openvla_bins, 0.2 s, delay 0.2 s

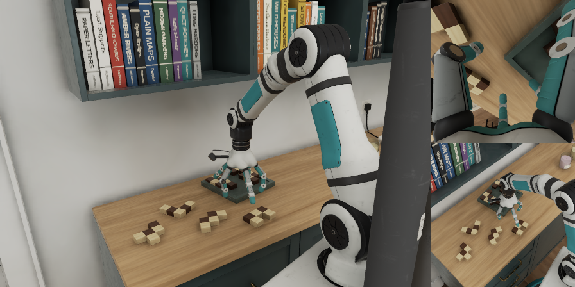R 90 155 1104, 4 94 33, 86 -20 47, 114, tips 0 -65 147, 112 -37 130, 38 52 146, -38 52 147, -113 -37 129. Base. Camera 564, -4 -95 -32

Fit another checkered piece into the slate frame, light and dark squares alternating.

139 141 106 128 135 130 188 128 128 128 128 128 128 128 128 128 128 128 128 128 128 128 128 128 128
